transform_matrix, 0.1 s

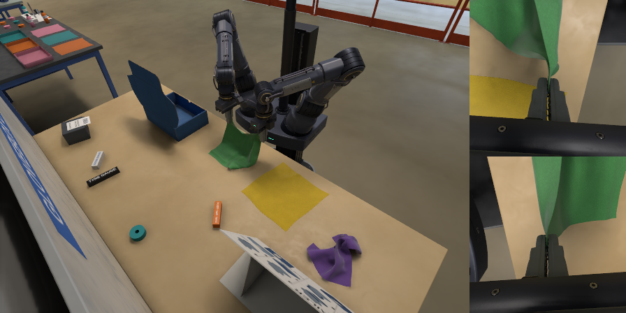R 372 -48 931, 0 0 -100, 100 -9 0, 2. L 389 157 931, 0 0 -100, -100 8 0, 2. Base. Camera 1095 649 1675, -52 -49 -70, -64 77 -6
right matrix: 0.089 0.996 0.000 0.372 0.996 -0.089 0.003 -0.048 0.003 0.000 -1.000 0.931; gripper: 0.002
left matrix: -0.082 -0.997 -0.002 0.389 -0.997 0.082 -0.004 0.157 0.004 0.002 -1.000 0.931; gripper: 0.002
base: 0.000 0.000 0.000

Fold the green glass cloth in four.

right matrix: 0.089 0.996 0.001 0.372 0.996 -0.089 0.003 -0.048 0.003 0.000 -1.000 0.935; gripper: 0.005
left matrix: -0.082 -0.997 -0.002 0.389 -0.997 0.082 -0.004 0.158 0.004 0.002 -1.000 0.935; gripper: 0.000
